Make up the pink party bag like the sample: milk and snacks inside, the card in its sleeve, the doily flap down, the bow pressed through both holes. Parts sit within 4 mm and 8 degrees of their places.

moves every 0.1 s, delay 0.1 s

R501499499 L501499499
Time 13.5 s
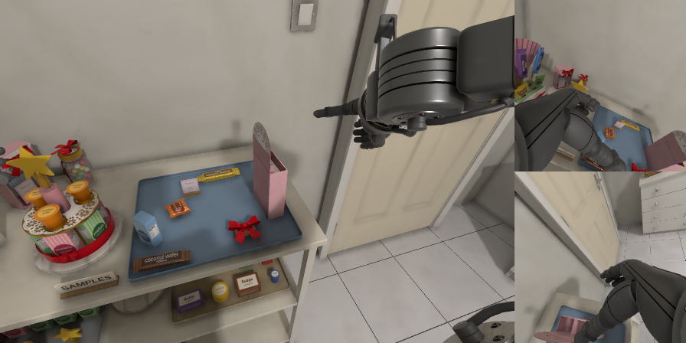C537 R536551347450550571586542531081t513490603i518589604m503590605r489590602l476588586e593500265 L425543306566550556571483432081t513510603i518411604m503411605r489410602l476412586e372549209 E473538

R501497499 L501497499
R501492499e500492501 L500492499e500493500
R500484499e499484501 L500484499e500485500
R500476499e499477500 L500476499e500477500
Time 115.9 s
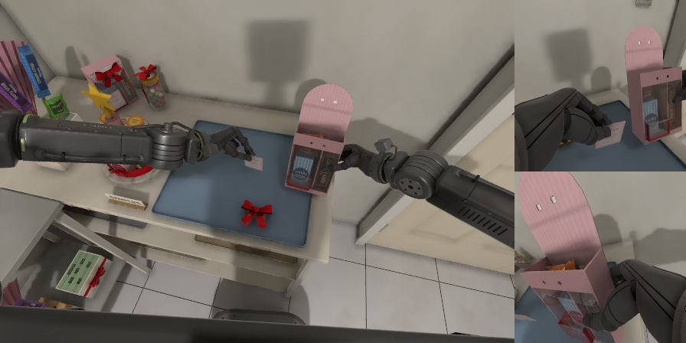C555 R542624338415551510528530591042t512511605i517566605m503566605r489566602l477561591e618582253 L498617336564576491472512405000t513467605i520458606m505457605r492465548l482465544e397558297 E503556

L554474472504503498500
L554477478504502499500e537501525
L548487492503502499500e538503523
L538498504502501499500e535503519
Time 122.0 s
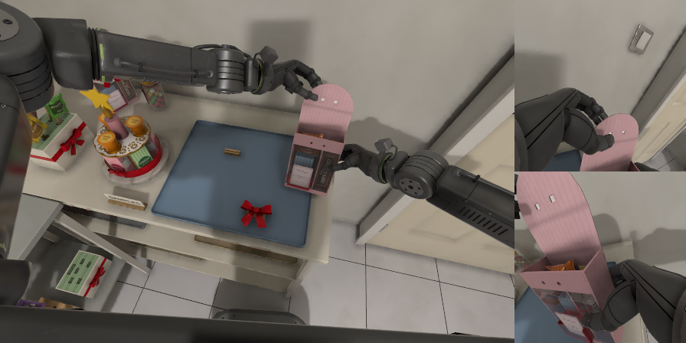C555 R542624338415551510528530591043t513510605i518565605m504565605r490566602l477560591e617582253 L530588358583550474470501405022t513478604i520444606m505443605r492467555l482467550e426541312 E503556

Lt500498500i500504500m500502500
Lt500496500i500506500m500504500
Lt500496500i500506499m500504500
Lt500496500i500507499m500504500
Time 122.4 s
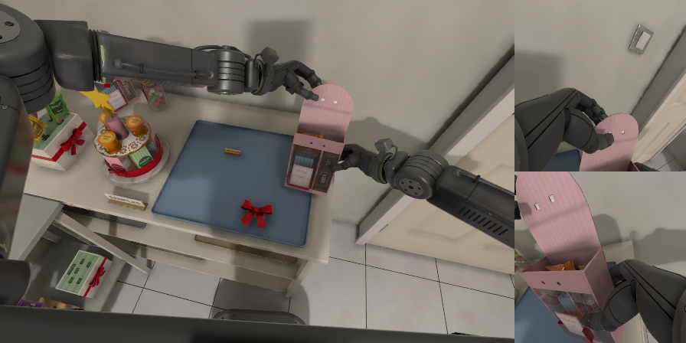C555 R542624338415551510528530591043t513510605i518565605m504565605r490566602l477560591e618582253 L530588358583550474470501405015t513475604i520449606m505446605r492467555l482467550e426541312 E503556

Lt500496500i500506500m500505500
Lt500496500
Lt499496500i500505500m500505500
Lt499496500m500505500
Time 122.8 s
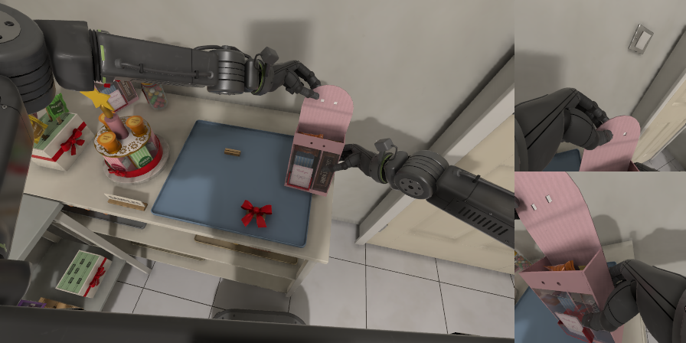C555 R542624338415551510528530591043t513510605i518565605m504565605r490566602l477560591e618582253 L530588358583550474470501405005t513471604i520455606m505452605r492467555l482467550e426541312 E503556

Lt500496500i500504499m500505500
Lt500501500i500501500m500505500
Lt500496498i499504499m500501499
Lt501492497i498505498m500501498r500500498l500500498
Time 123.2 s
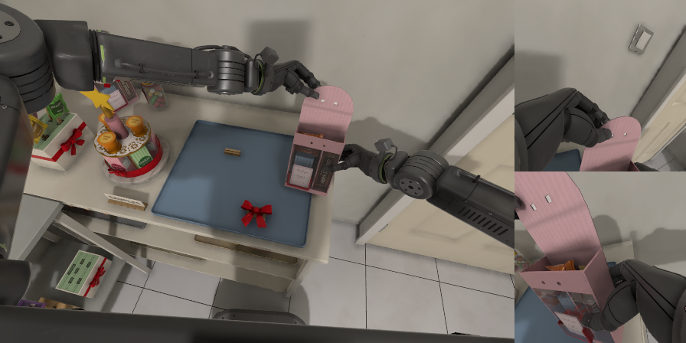C555 R542624338415551510528530591043t513510605i518565605m504565605r490566602l477560591e618582253 L530588358583550474470501405000t513470604i520456606m505457605r492467555l482467550e426541312 E503556

L500499498502500500500
L500499495508500498500t501492498i499505498r500500497l501500498
L499499492515500495500m500501500l501499498
L496500491520500493500t500493498i499506498r500500498
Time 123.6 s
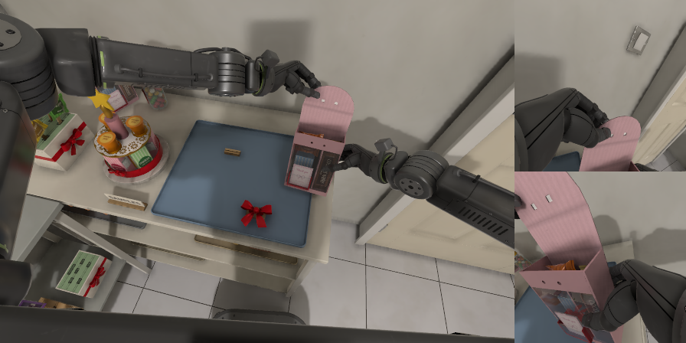C555 R542624338415551510528530591043t513510605i518565605m504565605r490565602l477560591e617582253 L531588357584550478469509405000t513468604i521456606m505457604r492467552l483467547e423549311 E503556

L494500492522500492500r500500498l500500498
L495500492523499492500
L496500491523499492500i498507497r500500498l500500498
L496502491523499492500
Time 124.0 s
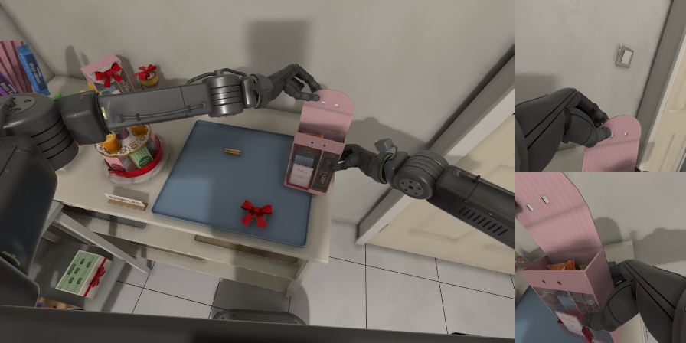C555 R542624338415551510528530591043t513510605i518565605m504565605r490565602l477560591e618582253 L530588355588547491472536411000t513468604i521456606m505458604r492467550l482467545e417572306 E503556

L496503491523500492500
L497504491523500492500t499494498i498507498r499499499l500499499
L497505490523500492500
Ri499482496l501501500 L497506490523500493500
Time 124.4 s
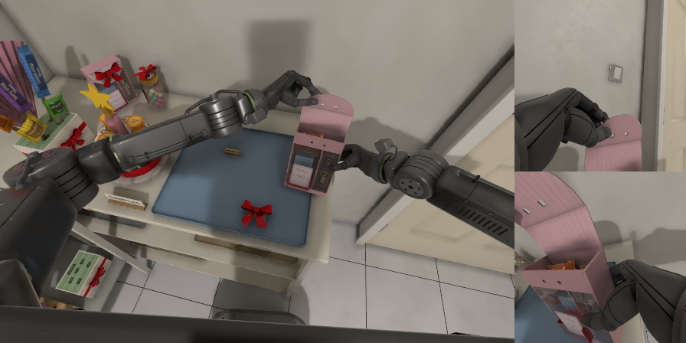C555 R542624338415551510529530591043t513510605i518565605m504565605r490565602l477560591e618582253 L529589353592540503476561424000t514468604i522456606m505458604r491466549l482466544e418591298 E503556

L497506490523500493500
L497507491523500492500r500499499
L498509492523500492500
L498511493523500492500
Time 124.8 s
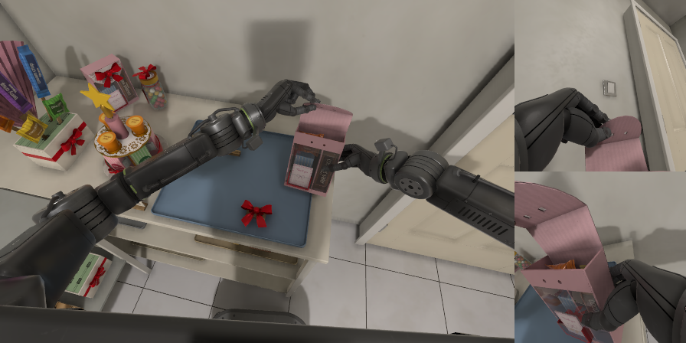C555 R542624338415551510528530591042t514510605i518565605m504565605r490565602l477560591e618582253 L528591351595530512482581444000t513468604i521457606m505458604r491465548l482466544e423605289 E503556

L498512494523500492500
L498513494523500492500
L499514495523500493500
L500517498522500493500
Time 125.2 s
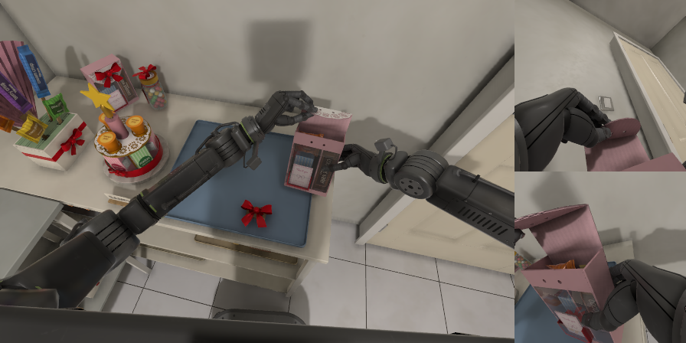C555 R542624338415551510528530591042t514510605i518566605m504565605r490565602l477560591e618582253 L527595349597517519490594468000t512468604i521459605m505457604r491465548l482466544e432612282 E503556

Rt501532491l502500500 L501519502521500493500i498504498m500503498r500499500
L501515502515500495500e527503500
L500507498t502493498i499502499m499505498
L495499484504500499500i500499500m499504498
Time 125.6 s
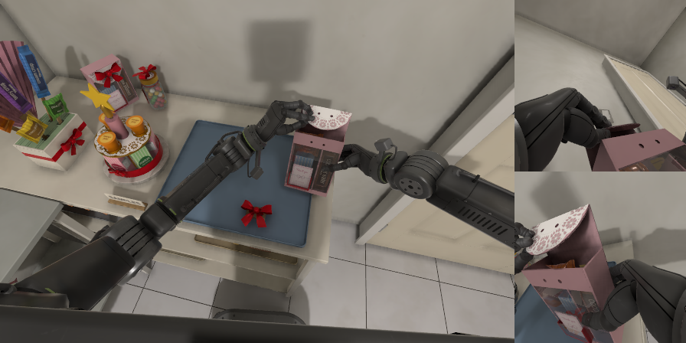C555 R542625338415551509529531591042t514511605i517566605m503565605r490565602l477560591e617582253 L528600350598506521496599487000t511469604i519461604m506455604r492464548l482466544e440614281 E503556

L490496470505500499500
L488504462510500497500
L489516463514500495500
L491526471517500494500
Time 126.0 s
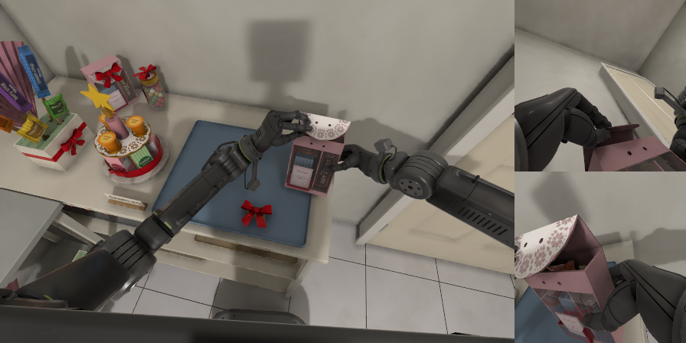C555 R542624338415551509528530591042t512511605i518565605m504566605r490566602l477561591e618582253 L524601340598501522499600497000t511469604i519461605m505455604r492464548l482466544e437618274 E503556

L494529479517500494500
L497521488513501496500t504492498m500506498
L498509494506501498500
L499494500499501501500
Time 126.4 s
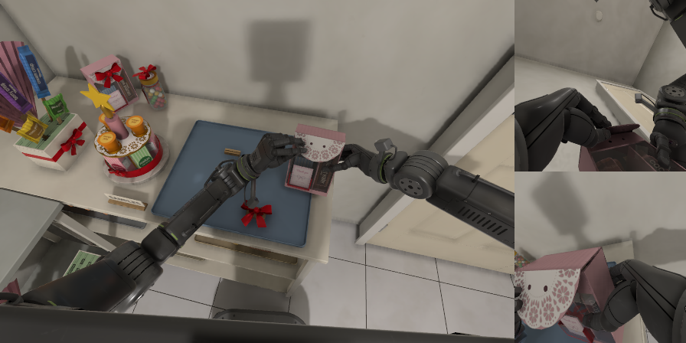C555 R542624338415551509528530591042t512510604i518565605m504566605r490566602l478561591e617582253 L523609335597492521505599513000t511469605i519461605m506456604r492464548l482466544e440620272 E503556

L500484503493500502500
L501477506490500503500
L501476507489500503500t502494498m499504498
L498481505491500503500t501498499m500501499
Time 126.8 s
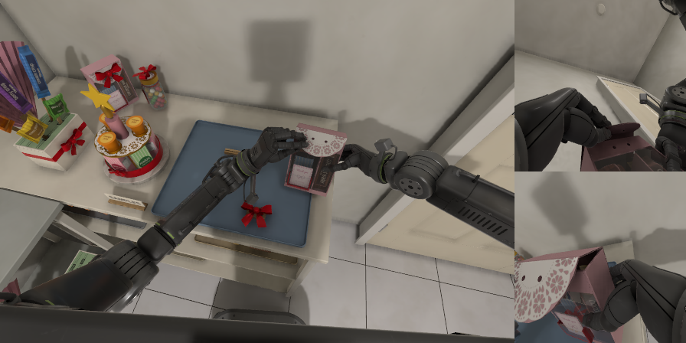C555 R542624338415551510528530591042t513511604i518565605m504566605r490566602l478561591e618582253 L523602337598498522502600504000t512469605i519460605m506457604r492464548l482466544e437619272 E503556

L494487502493500502500t500501500m500499500
L491492501495500501500t500501500i500499500m500498500
Rt503531492l500500501 L489493500496500501500t500501500i500498501m500497501
L481494498494500502500t500501500i501494502m500497501
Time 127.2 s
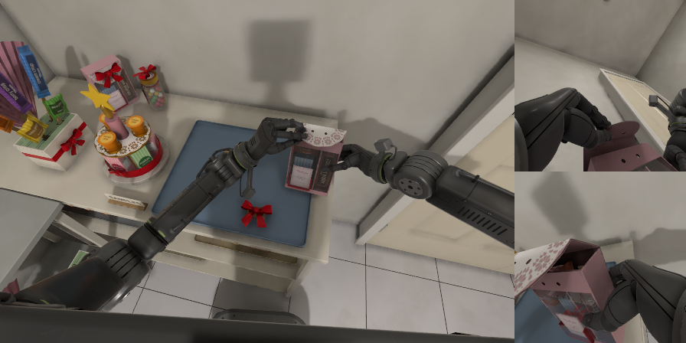C555 R542624338415551510528530591042t513510605i518565605m504566605r490566602l477561592e618582253 L521599338598502522499600496002t512472605i519461605m506455604r492464548l482466544e433619272 E503556

L472493495492500503500t500504499i500491501m500494500r500500501l500500501
L465493493490500503500t501507499i500486500m500491500r500501504l500500502
L465493492490500502500t501504500r500500503l500501502
L475495494493500501500i501490500m500495501r500499503l501502503
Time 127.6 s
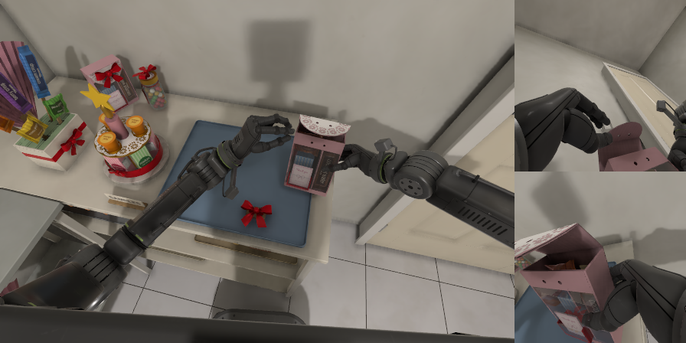C555 R542624338415551510528530591042t513510605i518565605m504566605r490566602l477560592e618582253 L511597336597508521495599485017t512477604i519448606m506447605r492465551l482466545e421617268 E503556

Li501496499r500500502l501502503
L496499498499500500500
Lr500500501
Lr500500501l500500501
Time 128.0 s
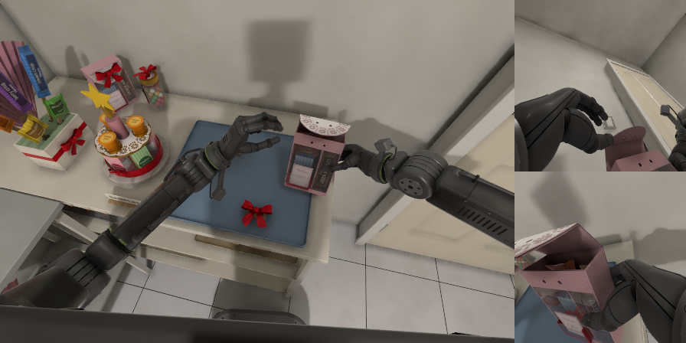C555 R542624338415551510528530591042t513510605i518565605m504566605r490566602l477560592e618582253 L508597336597509521495598482020t512477605i520444605m506445605r492465553l483468548e418617267 E503556

hold
Rt501531492l502501499 L499499499t500503501i499495502m499503498
Lt500513502i498484503m499513488r500501501l500499501
Lt500524500i496475500m499519472
Lt500528498i494474497m500514464
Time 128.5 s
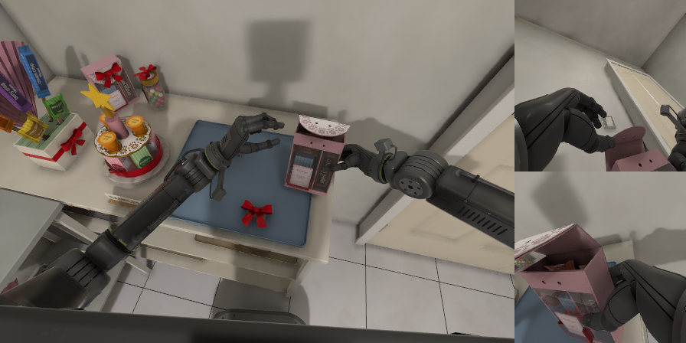C555 R542624338415551510528530591042t513510605i518565605m504566605r490566602l478561591e618582253 L508597336597509521495598482034t512490606i518428608m504459591r492465555l482467550e418617267 E503556

Lt500521497r500501501
hold
Lm500500496
Li499499500m500499497
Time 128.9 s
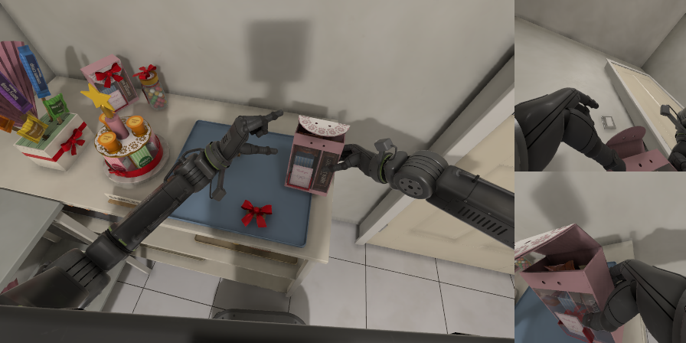C555 R542624338415551510528530591042t513510605i518565605m504566605r490566602l478561591e618582253 L508597336597509521495598482060t512510603i514412604m505464565r492466556l482467550e418617267 E503556

L499500498499500501500t500498501i499507501
L497506497494499505500t500492501i499511501
L495512494488497509500t500489501i500512500
Rt502531492l501499500 L493516492484496512500t500489501i500508499
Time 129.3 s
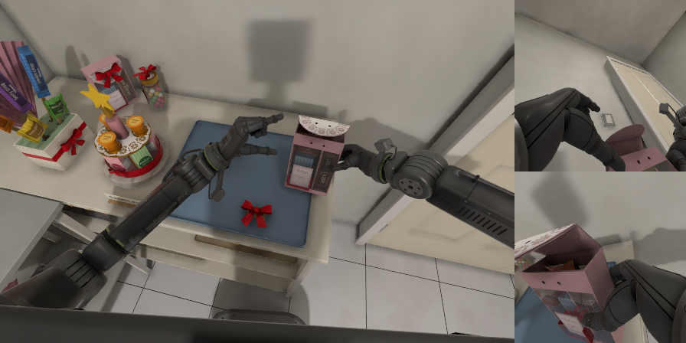C555 R542624338415551510528530591042t513510605i518565605m504566605r490566602l478561591e618582253 L508599335597515521490597476048t512504605i513423606m505463563r492466556l482467550e415616266 E503556

L493518492483495514500t500492499i500509499
L493518492483495514500t500493499i500512500
L493519492482495514500t500491499i500512500
L493519492482495514500t500489500i500505500
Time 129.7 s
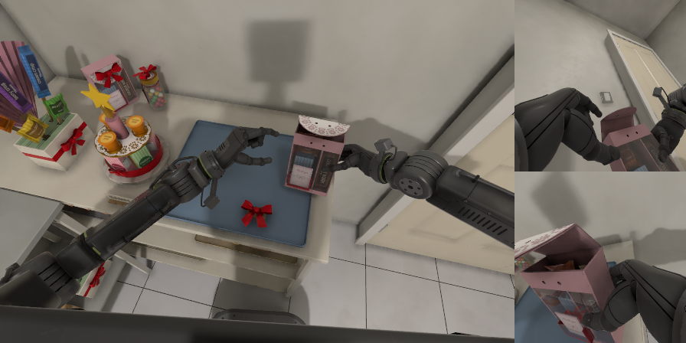C555 R542624338415551510528530591042t513510605i518565605m504566605r490566602l477560591e618582253 L506606333591535522477587456030t512493604i513436605m505463563r492466556l482467550e406611265 E503556

L493518493482495515500t500489500i500504500
L493518493483496515500t500499500
L494518493483496514500t501497500i501509499m500500498r500500498l500500499
L494519493482495514500t500497500i500501500m500500499r500499500l500500501
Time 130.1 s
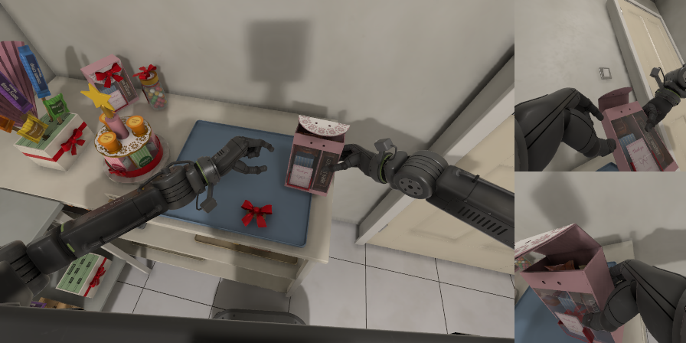C555 R542624338415551510528530591042t513510605i518565605m504566605r490566602l477560591e618582253 L503613331582554517466570437020t513485604i513441605m505463562r492466555l482467550e397602269 E503556

L494519493482495514500t500497500i500501500r500499500l500500501
L493519493482495515500t500492499i500505499m500500499r500500499l500500499
L493519493482496515500t500499500i499500500m500500501r500501500l501500500
L493519493482496515500i500497500
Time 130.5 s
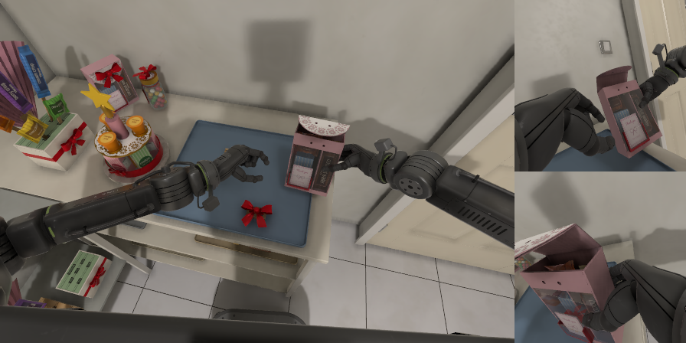C555 R542624338415551510528530591042t513510605i518565605m504566605r490566602l477560591e618582253 L501621328571570508461548422012t513479604i513445605m505463561r492466554l482467549e393592276 E503556

L494519494482496515500r500500501l500500501
L494519494483495515500t500501500
L494519494483495515500
L495519493482495515500e508482522
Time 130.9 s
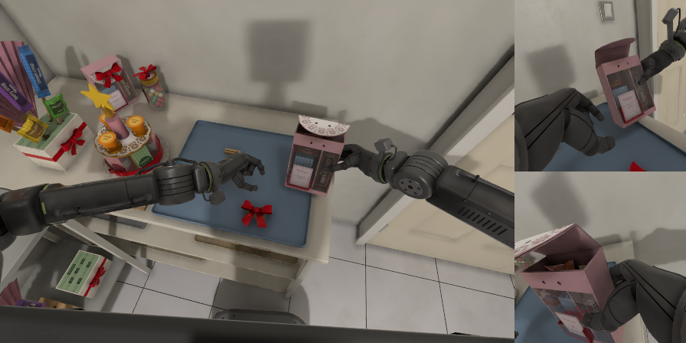C555 R542624338415551510528530591042t513510605i518565605m504566605r490566602l477560591e618582253 L498628326557582496460524412017t513481604i513441605m505463562r492466555l482467550e394585283 E503556

L495520493482496514500e510484522
L495520494482496514500
L494520494482496515500
L494520494482495515500
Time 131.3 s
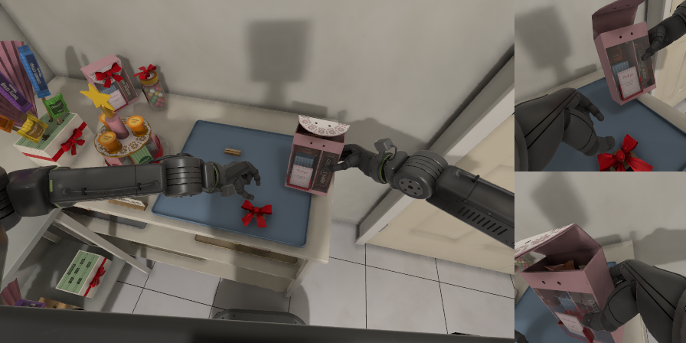C555 R542624338415551510528530591042t513510605i518565605m504566605r490566602l477560591e618582253 L496636324543588480463497407017t513481604i513441605m505463562r492466555l482467550e397580290 E503556

L495518494483496514500
L496513496489497510500
hold
hold
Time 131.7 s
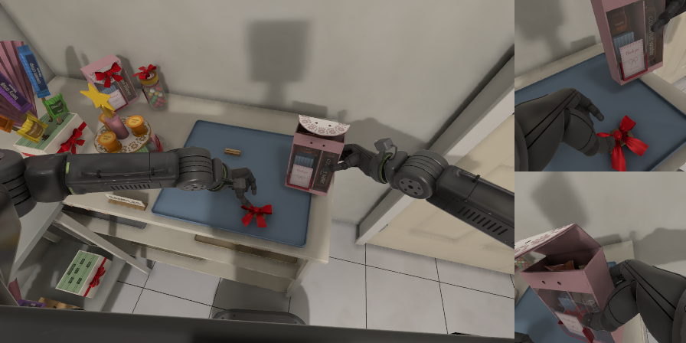C555 R542624338415551510528530591042t513510605i518565605m504566605r490566602l477560591e618582253 L494641322533589468468478408017t513481604i513441605m505463562r492466555l482467550e401579294 E503556

L500499499500500500500
L500499499
L501501498t500498500i499501500
L504511495t500496500i500501500l500500499
L508521491t500494499i500504500m500500497r500500498l500500498
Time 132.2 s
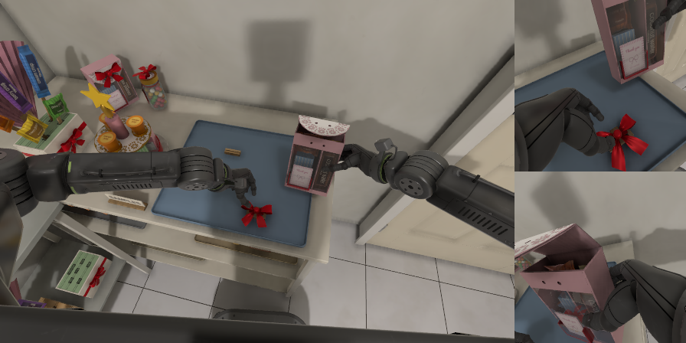C555 R542624338415551510528530591042t513510605i518565605m504566605r490566602l477560591e618582253 L495642322533589468468478408015t513480604i513441605m505463562r492466555l482467550e402580294 E503556

L509524490t500499500i500499500m501500500r499500500l501500500
L507521491t500496499i500504499m500500499r500500499l501500500
L504512494t500503501i500499501m500500502r500500501l500500501
hold
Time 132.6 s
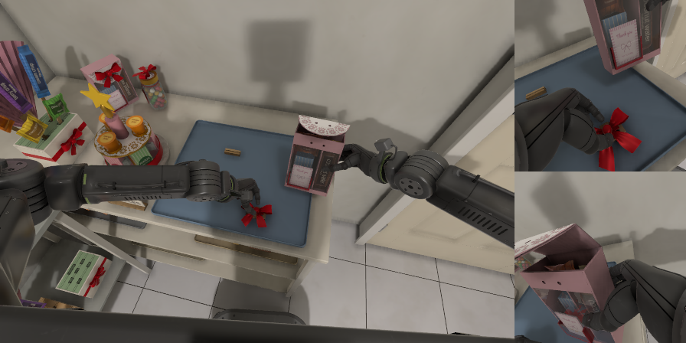C555 R542624338415551510528530591042t513510605i518565605m504566605r490566602l477560591e618582253 L498649319533589467468478408010t513476604i513443605m505463561r492466555l482467550e405585293 E503556

L500501498
Rt503531492r500497500l500500501 Lt500497500i500503500
Lt500494500i500507500
Lt500494500
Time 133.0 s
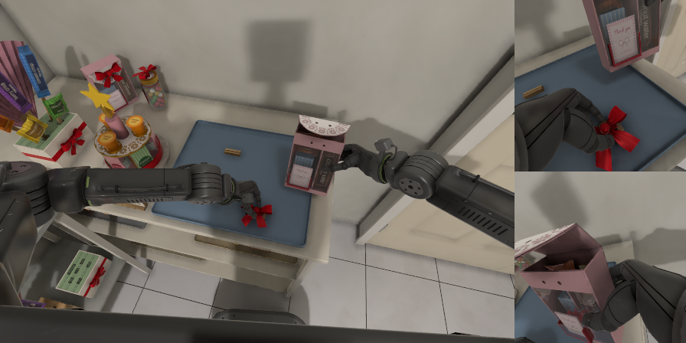C555 R542624338415551510528530591042t513510605i518565605m504566605r490566602l477560592e618582253 L498650319533589468468478408010t513476605i513444606m505463563r492466555l482467550e405585293 E503556

Lt500495500i500507500
Lt500495500i501507500
Lt500498499i500504499
Lt500493497i501507497m500500498r500500499l500500499
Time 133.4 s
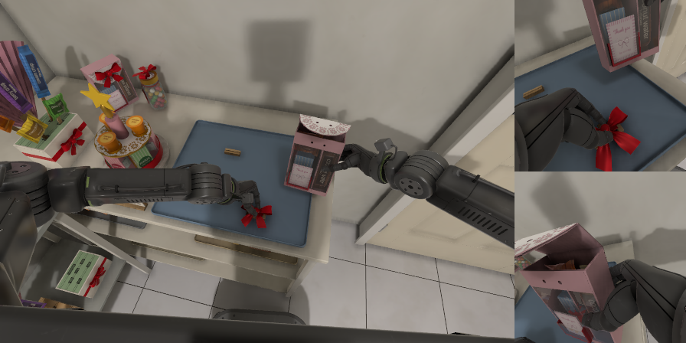C555 R542624338415551510528530591042t513510605i518565605m504565605r490566602l477560592e618582253 L498650319533589468468478408005t513474605i513449607m505463563r492466555l482467550e405585293 E503556

Lm500500497r500500497l501500498
Lt500491498i501508498
Lm500500497r500500498l501500498
Rt502531492r500496500l502500499 Lt501493499r500500498l500500498
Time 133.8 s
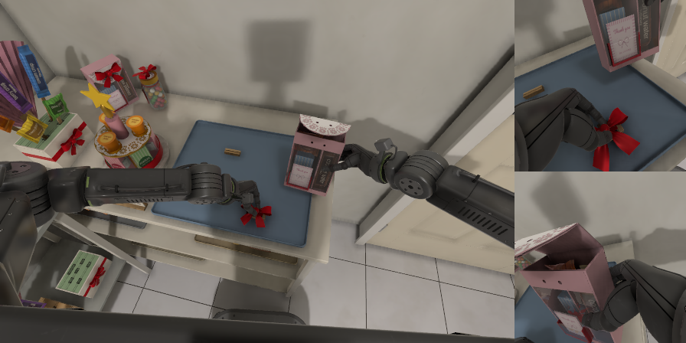C555 R542624338415551510528530591042t513510605i518565605m504565605r490566602l477560592e618582253 L498650319533589468468478408003t512472604i513450606m505463559r492466553l483467548e405585293 E503556

hold
Lm500500498r500499498l500499498
hold
R496499499 L499499499
R477500501503498500500 L499493499
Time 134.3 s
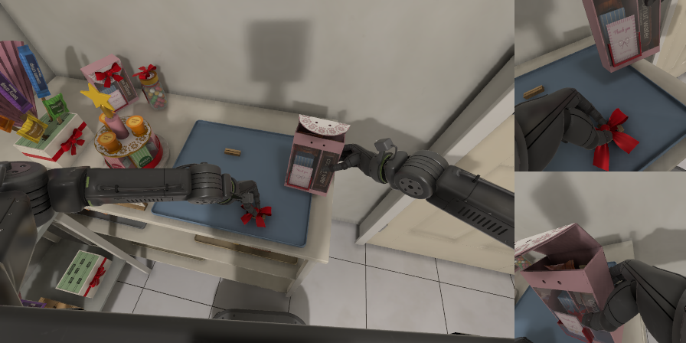C555 R542624338415551510528530591042t513510605i518565605m504565605r490565603l477560591e618582253 L498650319533589468468478408003t512472605i513450606m506463557r492466550l482466545e405585293 E503556

R455502503506495500500 L499485499e498490504
R438504504508494499500 L498473499501500498500
R432504505508494499500 L495465497502501496500
R431504505508494499500 L491469493504504491500
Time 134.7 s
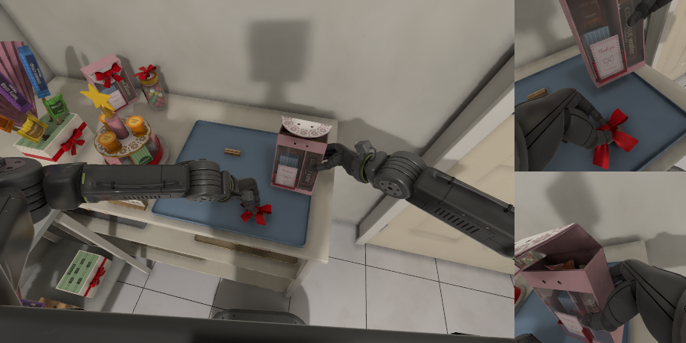C555 R527626339415552508524524594042t513510605i518565605m504565605r490565603l477560591e608594260 L497644319534589468468479408003t512472605i513451606m506463557r492466550l482466545e402582294 E503556

R432503505509494499500e455533524 L486480490507506486500
R433503504509494499500e453529524 L483490487508507482500
R432503504509494499500e451525523 L482493487509507481500
R432504505508494500500 L482494487510507481500
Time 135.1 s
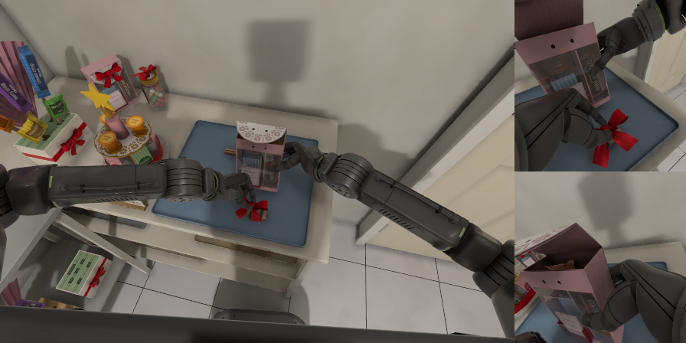C555 R503628342415552507517514598042t513510605i518565605m504565605r490565603l477560591e592605268 L494637316546584472459492409002t512472605i513451606m506463557r492466550l482466545e392580285 E503556

R433504505508493500500 L482494488511506481500
R433504505508493500500 L482494488512504482500
R435504504509494499500 L482494488512503482500
R444507503508495499500 L483494489513501483500
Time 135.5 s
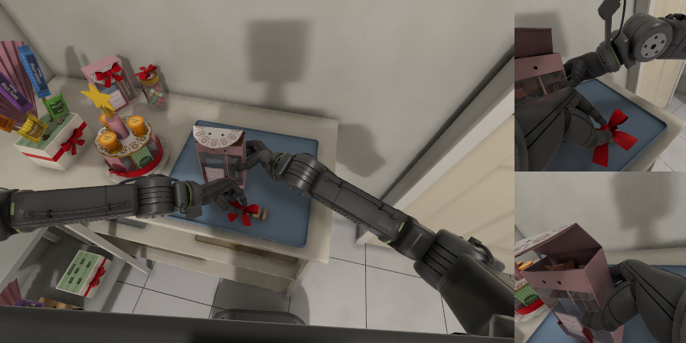C555 R480629344415552505509505600042t513510605i518565605m504565605r490565603l477560591e574611274 L488634312562576480454514412002t513472605i513451606m506463557r492466550l482466545e384580272 E503556

R457510502506496499500 L483494489514500484500
R475512501t501531492r501496499l501500500e476502505 L483494490516498485500
R489512500t500524495i499487497m500492498r500497499e488501502 L482494491517496487500
R499508500t500508499i500495499m500497499r500499500l501500500 L482495493517494488500
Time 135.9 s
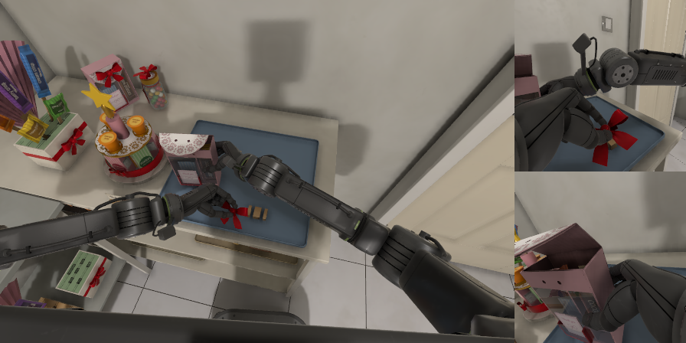C555 R466633345415553504504498600042t513510605i518565605m504565605r490565602l477560591e564612276 L483632310576565492459537417002t513472605i513451606m506463557r492466550l482466545e381587256 E503556

Rt500499500i500501500m500501500r500501500l500501500 L482495495517492489500
Ri500501500m500501500r500501500l500502500 L482495497517491490500
R501500499t501499500i500502500m500502500r500502500l500503500 L482495498518490492500
Rt501499500i500502500m500502500r500503500l500503500 L483495499518489494500t501493498m500500499r500499499
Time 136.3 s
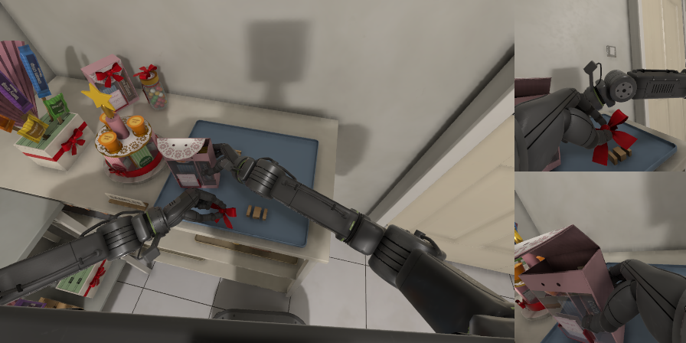C555 R466635345415553504504498600047t512508604i517567605m503567605r490567602l477561591e563613276 L476629309583554510471558424002t513472605i513451606m506463557r492466550l482466545e382594240 E503556

Rt501495500i500506500m500505500r500505500l500508500 L484495500518487495500
R501499499t500492500i500510500m500510500r500510500l500514500 L484494501518486497500
R504498499t500492500i500509500m500509500r500510500l501515498 L485494502517486498500
R516495498t499496500r500506500l501507499 L485494503517486500500
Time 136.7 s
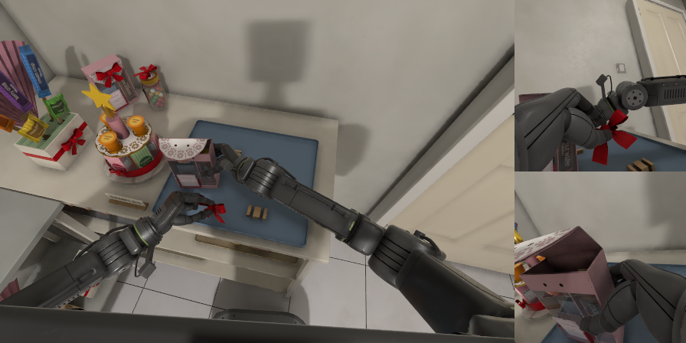C555 R466635345415553504504498600061t513502605i517575605m503575606r490575603l476575592e563613276 L470627310583545533485575436002t513471605i513451606m506463556r492465550l482466545e388600227 E503556

R529491498t499504500i500496500m500496500r500497500l500495501 L486494504517486501500
R535485499498498500500t500511500i500489500m500489500r500489500l500495501 L487494505517485503500
R531480501496495498500t500512500i500489500r500489500l500495500 L487494506516485505500
R518474504492491496500t500504500i500495500m500495500r500496500l500496500 L487494507515485506500
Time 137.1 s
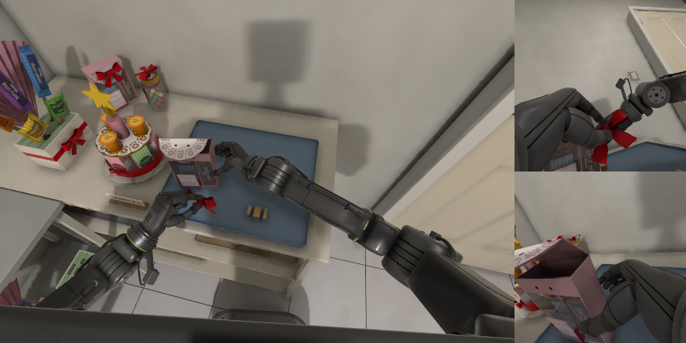C555 R474632345415553503503499600051t513506605i517570605m503570606r490571603l477572592e574609278 L465625313575537555493587450001t513471605i513451606m506463556r492465550l482466545e396605217 E503556

R506470508489487494500t500503500i500498500m500498500r500498500e519445545 L487495508515485507500e527515482
R499466510487485492500t500503500i500498500m500498500l500498500 L487495508515485508500e528516484
R498464512486484492500t501513498i500493499m500496499l500499500 L487495509514485509500e528515487
R497463511486484492500t500500499i500499500m500499500 L488494508514485509500
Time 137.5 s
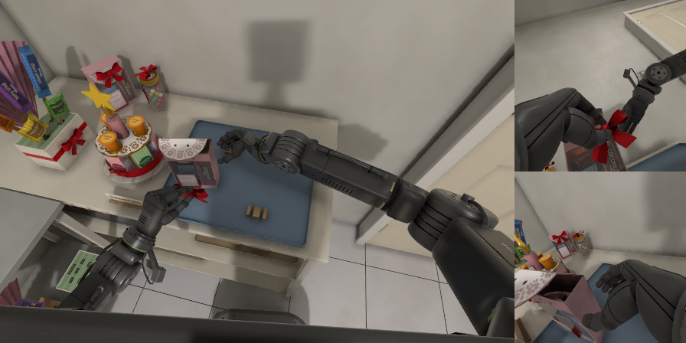C555 R477622347420558484489512599041t513512605i517566605m503566606r490568603l477569592e578590293 L459623316560532574493594465001t513471605i513451606m506463556r492465550l482466545e405610212 E503556

R496463511486484492500t500498500i500502500m500501500 L489493508514486508500
R494464510486484492500 L493495505510490506500
R491466509487485493500
R480474507491489495500
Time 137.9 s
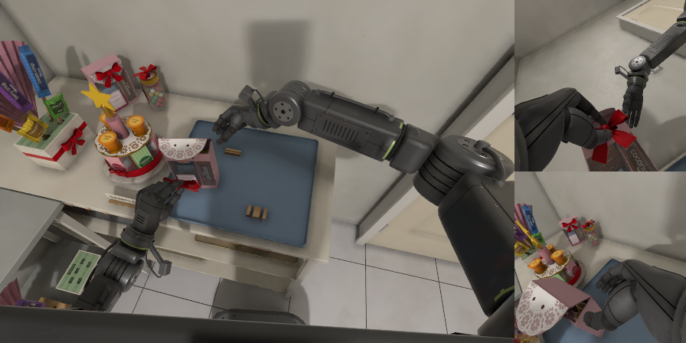C555 R476610351431561460473531591041t513513604i517566605m503566605r490567603l477569592e571576302 L455621319546525585489597478001t513471605i513451606m506463556r492465550l482466545e412613210 E503556

R469484504495494497500 L500500499
R460492503e458490509
R458496502e458492507
R470498501500500500500e470495503
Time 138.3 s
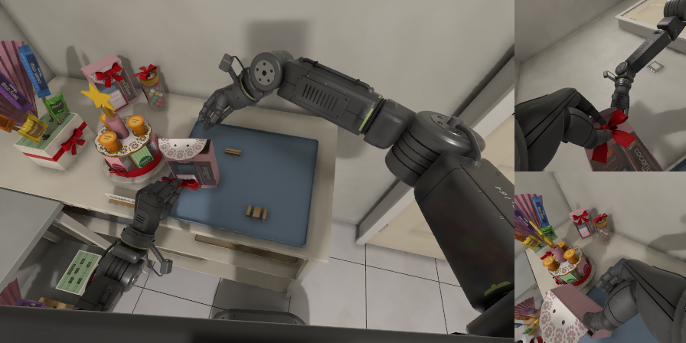C555 R465605353437560451468538587041t513512604i517566605m503566605r490567603l477569592e557572306 L455621319545524586489597478001t513471605i513451606m506463556r492465550l482466545e412613209 E503556

Re484499501
hold
hold
hold
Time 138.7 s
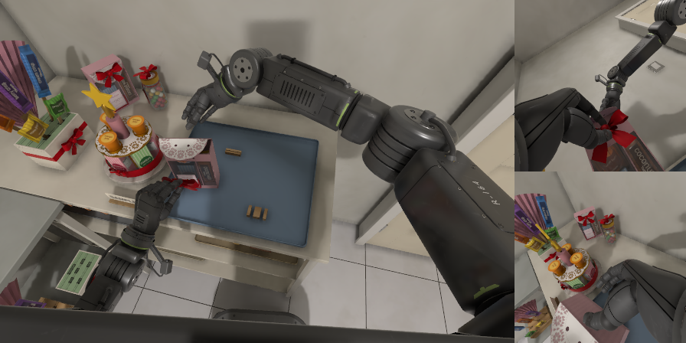C555 R459604353437560450468538587041t513512604i517566605m503566605r490567603l477569592e553572306 L455621319545524586489597478001t513471605i513451606m506463556r492465550l482466545e412614209 E503556

hold
hold
hold
R502499499
hold
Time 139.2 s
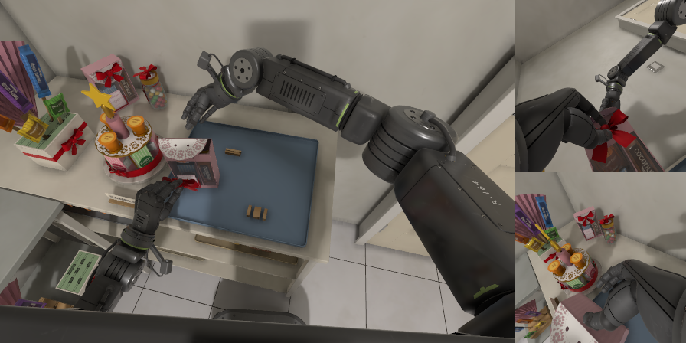C555 R459604353437560451468538587041t513512604i517566605m503566605r490567603l477569592e553572306 L455621319545524586489597478001t513471605i513451606m506463556r492465550l482466545e412613209 E503556

hold
hold
R501508497500499500500 L501499500501499499500
R500516495 L502500501503499498500
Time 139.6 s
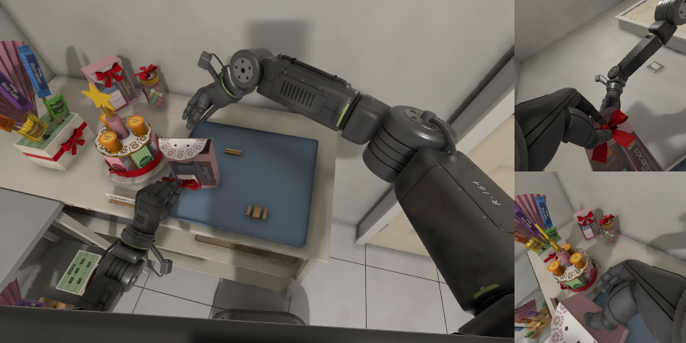C555 R460605353437560450467538587041t513512604i517566605m503566605r490567603l477569592e553572306 L455621319545524586489597478001t513471605i513451606m506463556r492465550l482466545e412614209 E503556

R500522494500498501500 L503500502504498498500
R500523493500498501500 L503500502504498498500
R500519492500498500500 L503500502503498498500
R500515490 L502500502503498498500
